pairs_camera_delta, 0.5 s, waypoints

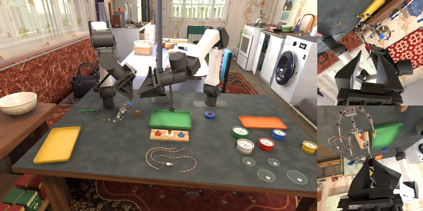R -120 -37 794, 65 64 41, -2 -52 85, 12. L -73 -47 787, -97 21 9, -15 -31 -94, 46. Camera 527, 1 -88 -47

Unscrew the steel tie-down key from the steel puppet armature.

R: position x=+0 y=+0 z=+0 rotation rx=+0.0 ry=+0.0 rz=-0.1 grip=-10 | L: position x=-1 y=-3 z=-1 rotation rx=-12.8 ry=+2.2 rz=+1.1 grip=-1
